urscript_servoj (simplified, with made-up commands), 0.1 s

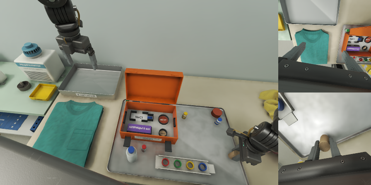R joints 84 48 -115 113 -64 -16 -113, 420 -332 47, 0 0 -100, 100 -7 0, 28. L joints -47 134 45 106 -71 24 143, 495 394 321, 0 0 -100, 0 -100 0, 110. Torso joints 777. Base. Camera 124 23 688, 61 19 -77, 30 -95 0
right: servoj([1.4586, 0.8432, -2.0130, 1.9793, -1.1096, -0.2734, -1.9806])
right: rq_move(190)
left: servoj([-0.8231, 2.3429, 0.7917, 1.8543, -1.2423, 0.4214, 2.4966])
left: rq_move(0)
set_torso([0.777])
set_base([0.000, 0.000, 0.0000])

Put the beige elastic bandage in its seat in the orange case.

right: servoj([1.5037, 0.7866, -1.9837, 2.0386, -1.1772, -0.2463, -1.8432])
right: rq_move(196)
left: servoj([-0.8248, 2.3423, 0.7901, 1.8501, -1.2415, 0.4216, 2.4920])
set_base([0.000, 0.000, 0.0001])
